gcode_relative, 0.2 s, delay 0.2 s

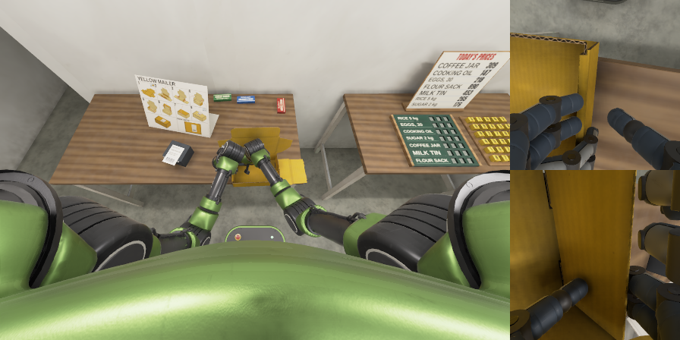R 508 117 60, 9 72 -69, -8 69 72, 13, tips 0 -15 145, 12 15 147, -12 16 146. L 442 134 108, 10 -10 -99, -4 99 -10, 22, tips 0 20 146, 12 -19 147, -12 -19 147. Base. Head 0 66. Camera 93 1 910, 41 0 -91, 0 -100 0

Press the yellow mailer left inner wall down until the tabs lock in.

T1 G91 G1 X0.0 Y0.0 Z0.0 A0.0 B0.0 C0.0 S0.1
T2 G91 G1 X1.2 Y1.0 Z-5.3 A0.0 B0.0 C0.0 S21.9
